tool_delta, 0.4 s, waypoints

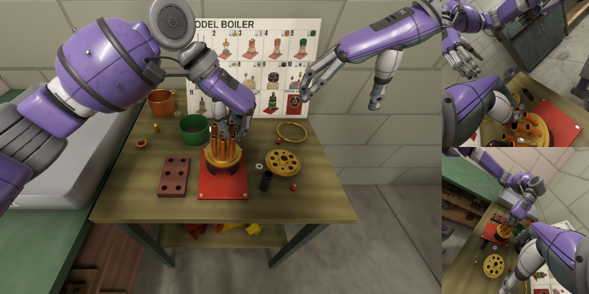R 216 188 286, 0 100 0, -97 0 26, 96, tips 15 -12 123, 21 106 124, 4 106 125, -13 107 122. L 25 276 282, 2 100 -1, -97 2 26, 0, tips 15 -37 125, 16 -59 126, 7 -45 64, -10 -42 57. Base. Head 0 48. Camera 411, 0 74 67, 100 0 0

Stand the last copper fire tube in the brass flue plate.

L500500501500500500505t500503500i500497500m500500500r500500500
